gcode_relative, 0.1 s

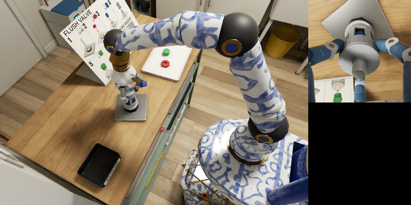R 563 35 124, 0 0 -100, 64 77 0, 50, tips 0 -34 146, 28 16 146, -29 17 146. Base. Camera 248 400 761, 26 -48 -84, -90 -44 -3

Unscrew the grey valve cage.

G91 G1 X-0.5 Y-0.1 Z0.2 A-0.3 B0.5 C11.8 S35.8
